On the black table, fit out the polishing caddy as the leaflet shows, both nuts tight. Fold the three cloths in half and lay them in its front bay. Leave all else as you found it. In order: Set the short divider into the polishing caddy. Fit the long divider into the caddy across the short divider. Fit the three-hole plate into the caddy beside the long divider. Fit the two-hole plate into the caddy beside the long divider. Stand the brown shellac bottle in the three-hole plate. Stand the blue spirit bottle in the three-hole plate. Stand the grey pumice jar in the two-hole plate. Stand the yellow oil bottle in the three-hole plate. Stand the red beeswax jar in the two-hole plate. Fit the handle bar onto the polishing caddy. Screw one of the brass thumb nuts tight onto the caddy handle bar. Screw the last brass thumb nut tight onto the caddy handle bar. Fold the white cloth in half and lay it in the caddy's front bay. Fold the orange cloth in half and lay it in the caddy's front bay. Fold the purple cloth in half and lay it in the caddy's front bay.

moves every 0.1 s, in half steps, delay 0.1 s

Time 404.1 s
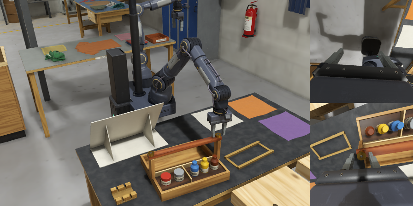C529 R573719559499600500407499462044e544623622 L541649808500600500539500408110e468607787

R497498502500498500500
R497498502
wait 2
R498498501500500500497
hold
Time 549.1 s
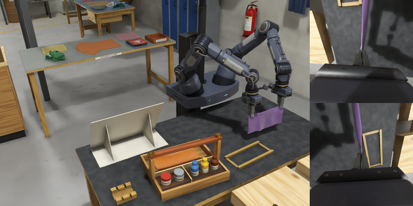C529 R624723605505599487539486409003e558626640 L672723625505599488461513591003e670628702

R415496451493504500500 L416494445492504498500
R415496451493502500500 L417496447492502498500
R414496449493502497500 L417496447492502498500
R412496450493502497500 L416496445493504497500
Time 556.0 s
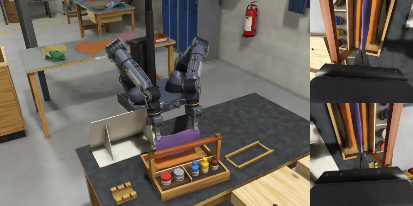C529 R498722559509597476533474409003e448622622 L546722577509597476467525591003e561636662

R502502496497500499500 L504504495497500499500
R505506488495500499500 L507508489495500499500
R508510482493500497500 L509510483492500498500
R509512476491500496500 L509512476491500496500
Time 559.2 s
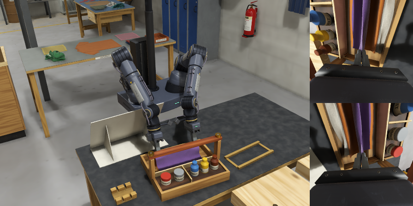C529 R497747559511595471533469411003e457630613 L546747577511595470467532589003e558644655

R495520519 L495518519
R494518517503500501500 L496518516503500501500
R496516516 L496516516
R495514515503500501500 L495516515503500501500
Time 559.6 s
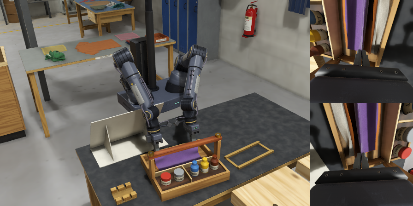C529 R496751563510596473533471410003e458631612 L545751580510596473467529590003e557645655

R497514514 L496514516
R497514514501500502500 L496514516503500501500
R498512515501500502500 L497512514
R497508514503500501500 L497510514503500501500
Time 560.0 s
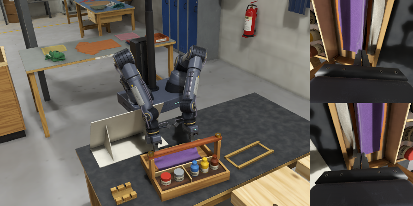C529 R495755565509596474533472410003e460632611 L544754583510596474467528590003e557646654

R495506512503500501500 L495506512
R497504511 L496502509501500502500
L500500507
R500498504
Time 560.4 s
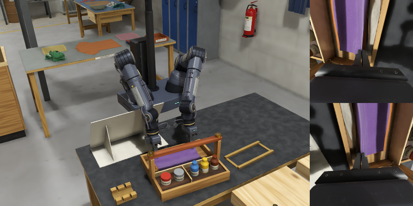C529 R494756567509597475533474409003e460632611 L543756585509596475467526591003e557646654

hold
hold
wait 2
R501498502500500500516 L501500502500500500516
hold
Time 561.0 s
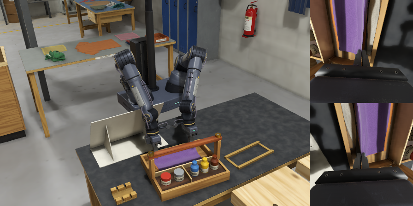C529 R494756567509597475533474409003e459632611 L543756585509596475467526591003e557646654

hold
L500498504
R500498504
hold
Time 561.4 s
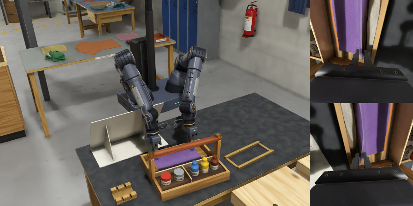C529 R494756567509597476533474409018e459633611 L543756585509597475467526591019e557646654

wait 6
L498498501
hold
hold
hold
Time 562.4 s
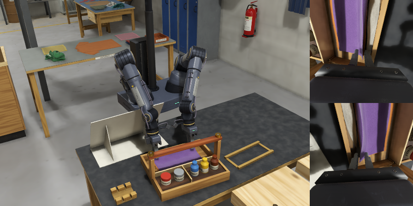C529 R494756567509597476533474409019e459632611 L543756585509597475467526591019e557646654

R499498503501500502500 L502496503503500501500
R500494504504500502500 L500494504
R500490504507502503500 L500490504507500503500
R499486505509500504500 L500486507509500504500
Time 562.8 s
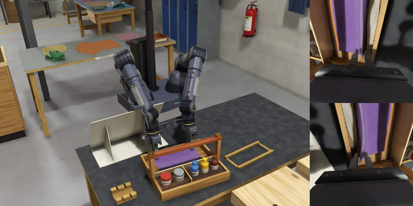C529 R494755567508597478533477409019e458633611 L543755585508597478466523591019e558646654

R500486507512500505500 L500484507512500505500
R499484510512500505500 L497486511512500505500
R496484516512500505500 L497486514512500505500
R495486519509500504511 L495486519509500504512
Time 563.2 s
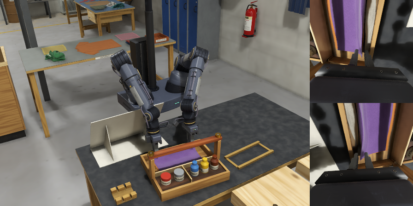C529 R493753569505599486534485407019e455633611 L542753587505599486466515593019e560647654

R495486519508500502500 L495484519509500504500
R495480519508500502500 L495480519508500502500
R495466515507500503500 L497466514507500503500
R497454511504500502500 L497454511
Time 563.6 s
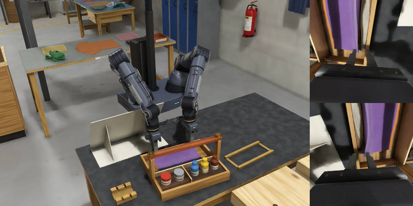C529 R492749572503600492534491406030e453632612 L541749590503600492466508594031e562646655

R500450507504500502500 L500450507504500502500
R500456507 L497456507
R499468503503500501500 L499468503503500501500
R499480503 L500482504
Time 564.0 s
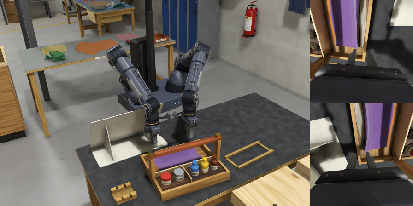C529 R492739573502600495534494406030e450627617 L541739591502600495466506594031e563641658

R501490502 L502490503
R502494503
hold
L499498503
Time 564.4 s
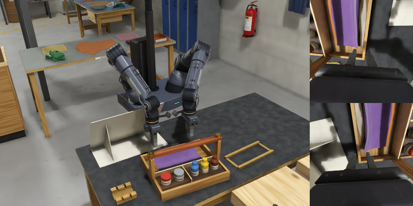C529 R492738573502600495534495406030e449627617 L541738591502600495466505594031e563641659

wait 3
R507500500 L498500497
R514504496 L494504490499500498500
R520510490497500499500 L493510481497500499500
R521514485495500499500 L496514474495500499500
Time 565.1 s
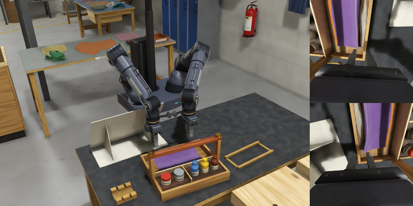C529 R494739572502600495534494406030e451628616 L540739589502600495466506594031e561643657

R525518476493500497500 L498518466493500497500
R528520472493500497500 L499520463493500497500
R527522470493500497500 L500522461493500497500
R526520473492500498500 L502522464492500498500
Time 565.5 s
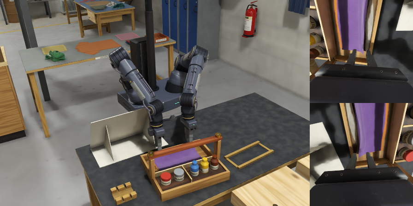C529 R499743567504600491534490407030e455632612 L539743582504600491466510593031e558649653

R518520480 L504522475
R508520490 L503520486
R502518499497500499500 L502518499497500499500
R499516505 L499516505
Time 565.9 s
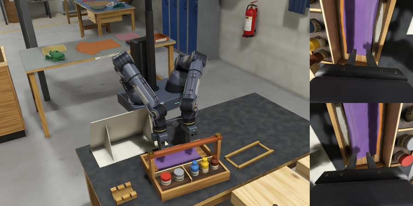C529 R502748563504599488534487407030e458635609 L540748576505599488466513593031e557653651

R499516510 L498516508
R498516508 L498518508
R498516508 L499518510
R498514508 L499514510
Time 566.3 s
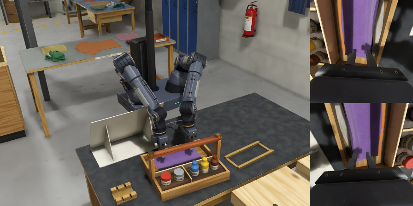C529 R501751564504599487534486407030e459636608 L539751577505599487466514593031e557654650

R499512510 L498512508
R499512510 L498510508
R498510508 L499510510
R498510508 L499510510
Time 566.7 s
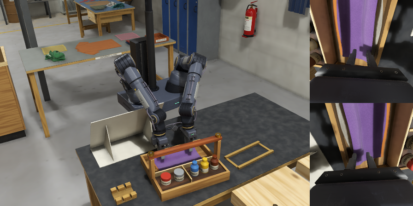C529 R501755565505599487534486407030e460637607 L539755579505599487466514593031e557655650

R498510508 L498512508
R498510508 L498510508
R500508507 L498510508
R500508507 L500508507
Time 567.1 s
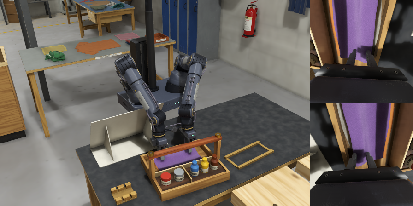C529 R500757566505599487534486407030e460638607 L538757580505599487466514593031e557655650

R500506507 L500506507
hold
hold
L499498503
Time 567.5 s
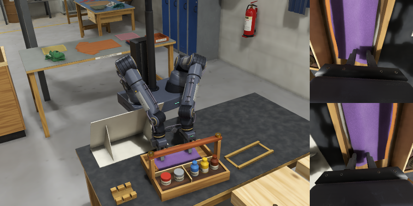C529 R500759567505599487534486407030e461639607 L538759581505599487466514593030e557655650

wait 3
R499496503 L501496502
R498492501 L502492503
R498484501 L502484503
R499478503 L502478503
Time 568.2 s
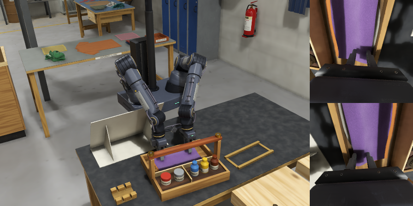C529 R500757567505599487534486407030e460638607 L538757581505599487466514593031e557654650

R498472504 L502472503
R498468504 L503468505
R498462504 L502462508
R497458507503500501500 L501458509503502501500
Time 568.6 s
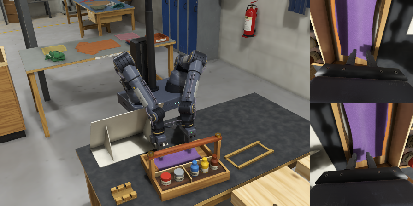C529 R499751567505599487534486407030e458634610 L539751582505599487466514593031e558650652

R497454511505500501500 L499454510504502502500
R498450513505500501500 L499450510505500501500
R497452511504500502500 L498452513505500501500
R497458511504500502500 L497456511504500502500
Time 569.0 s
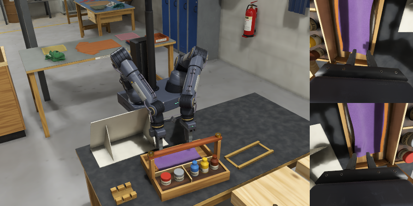C529 R499741569504599490534490407030e454629614 L538741583504599490466510594031e559646655

R498470508 L499472510
R499482505 L499482505
R500492504
R500496504
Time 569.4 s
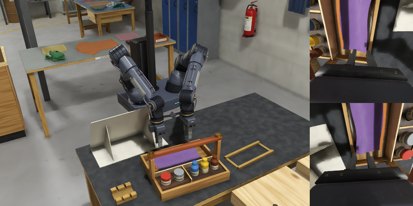C529 R498737570503600491534491406030e453627616 L538737584503600491466509594031e559643656

L502498503
hold
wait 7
R496492500502500499530 L509492507502500499530
R493484500 L515486510
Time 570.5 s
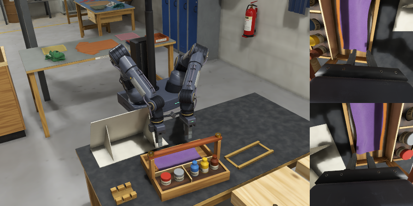C529 R498737570503600491534491406030e453627616 L538737584503600491466509594031e559643656

R492472502 L522474513501500502500
R498460504501500502500 L525462515501500502500
R502446508 L530446519503498501500
R506434510503500501500 L534434522
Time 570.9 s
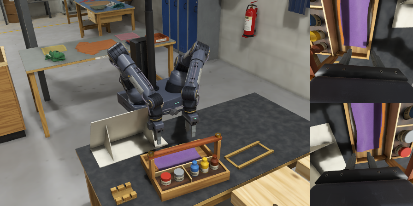C529 R497732570503600493534492406041e451625618 L542732586503600492466508594060e562640659

R512428516504500502500 L543428526503500501500
R520428518504500502540 L550428529504500502540
R537434522503500501540 L551436530504500502540
R547442528503500501536 L551442530504500502540
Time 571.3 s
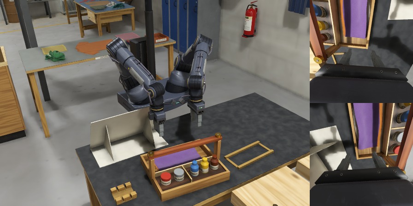C529 R500716573502600495534495406081e450620625 L552716591502600495465505594061e569631668

R559446533504500502500 L557446534504500500540
R563450535504500502500 L565450536504500500540
R565456536503500501500e525502495 L565454536503500501539
R566456537503500501500 L565456536503500501500
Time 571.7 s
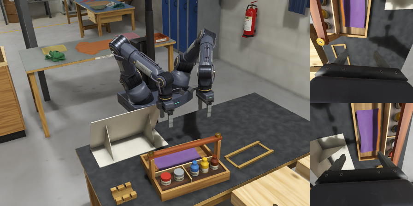C529 R512705579501600498534497406107e455619626 L564705598501600498466502594093e575626676

R563460535503500501500 L563460535503500501500
R558462531503500501500 L557464534503500501500
R548468525 L547468528503500501500
R537476522502500499500 L536474521
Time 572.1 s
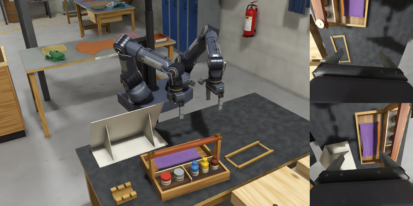C529 R525697585500600499534499406110e461619626 L577697605500600500466501594110e580624683

R523486515 L523482515
R514490508 L514490508
R505494504 L506496506
R502496503 L502498503
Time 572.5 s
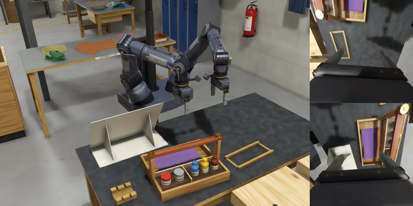C529 R530694588500600500534500406110e463619626 L581694607500600500466500594110e581623684

R499498503500500500500 L499498503
R499498503
hold
hold
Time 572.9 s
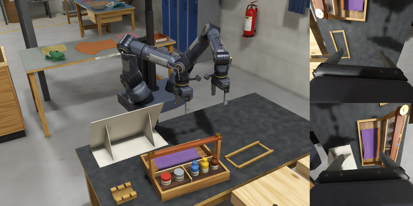C529 R530694588500600500534500406110e463619626 L582694607500600500466500594110e581623685

hold
hold
R498500501 L498498501
hold
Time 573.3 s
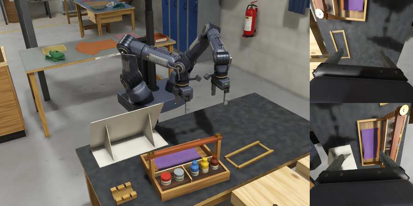C529 R530694588500600500534500406110e463619626 L582694607500600500466500594110e581623685

hold
hold
hold
hold
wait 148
done
